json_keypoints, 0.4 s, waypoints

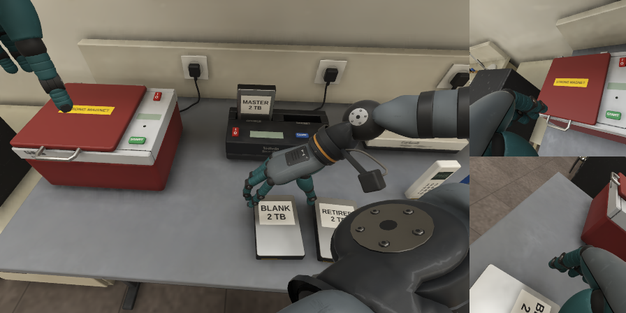R 237 -288 899, -5 7 -100, 66 75 2, 96, tips 15 -17 120, 21 107 124, 4 111 123, -13 112 119, -27 104 102. L 443 -53 1183, 0 0 -100, -100 0 0, 96, tips 15 12 123, 21 -106 124, 4 -106 125, -13 -107 122, -28 -104 102. Camera 111 -54 1334, 49 -43 -76, -66 -75 0
{"right": {"points": [243.7, -297.0, 1018.2, 199.2, -332.1, 897.6, 275.3, -244.6, 899.8], "thumb": [15.1, -17.2, 120.4], "index": [20.8, 107.3, 123.5], "middle": [4.0, 111.3, 122.6], "ring": [-12.9, 111.9, 119.2], "little": [-26.9, 104.4, 102.0]}, "left": {"points": [443.5, -53.0, 1303.0, 385.2, -53.0, 1183.1, 501.2, -52.7, 1182.9], "thumb": [15.0, 12.0, 123.1], "index": [21.1, -105.7, 124.2], "middle": [4.0, -106.2, 125.3], "ring": [-12.5, -106.9, 121.5], "little": [-28.1, -104.4, 102.2]}}

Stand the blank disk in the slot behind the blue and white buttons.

{"right": {"points": [241.3, -302.5, 967.6, 179.6, -322.0, 851.1, 256.8, -235.4, 853.5], "thumb": [15.1, -17.3, 120.4], "index": [21.0, 111.2, 121.4], "middle": [3.9, 111.0, 122.7], "little": [-27.2, 106.6, 99.9]}, "left": {"points": [443.7, -53.0, 1302.8, 385.5, -53.0, 1182.9, 501.5, -52.8, 1182.7]}}
